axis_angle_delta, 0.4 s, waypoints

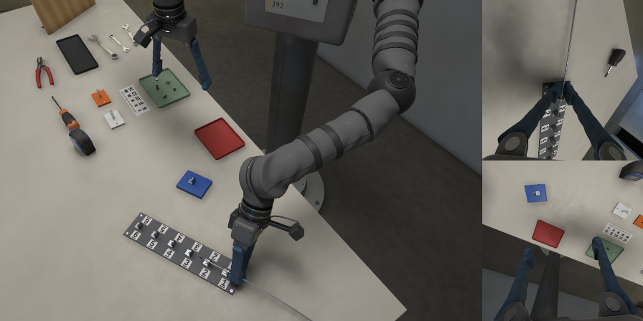R 456 -184 236, 0 0 -100, 0 -100 0, 124. L 798 105 28, 52 -2 -85, 85 -11 52, 1. Camera 1027 207 777, -56 -23 -79, -37 93 0

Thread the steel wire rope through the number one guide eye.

left position: 0.0 0.0 0.0; gripper: 1.8
